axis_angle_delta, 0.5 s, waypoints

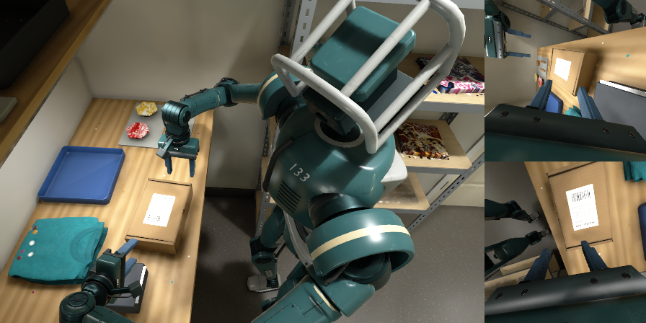R 365 -209 200, 5 17 -98, 95 -30 -1, 60. L 504 32 186, -34 -77 -54, 21 50 -84, 50. Base. Camera 318 388 961, -15 -62 -77, -98 17 5

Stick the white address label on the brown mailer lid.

done
